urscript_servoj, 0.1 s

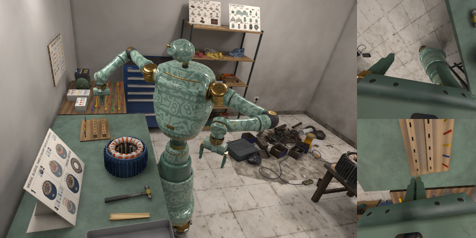R joints 73 123 -99 114 109 -71 -43, 152 -594 978, 0 -1 -100, 80 -61 1, 3. L joints 64 81 -64 128 119 -109 81, 338 358 1040, 0 0 -100, 0 -100 0, 110. Torso joints 401. Base. Camera 1245 585 1772, -78 -38 -49, -49 86 11
servoj([1.2748, 2.1437, -1.7361, 1.9848, 1.8970, -1.2318, -0.7497]) # right
rq_move(247) # right
servoj([1.1090, 1.4151, -1.1140, 2.2341, 2.0772, -1.8965, 1.4121]) # left
rq_move(0) # left
set_torso([0.401])
set_base([0.000, 0.000, 0.0000])

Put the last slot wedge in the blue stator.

servoj([1.2643, 2.1329, -1.6269, 2.1308, 1.9185, -1.3423, -0.8265]) # right
rq_move(255) # right
servoj([1.1114, 1.4148, -1.1129, 2.2343, 2.0812, -1.8997, 1.4140]) # left
set_torso([0.400])
set_base([0.000, 0.000, -0.0001])
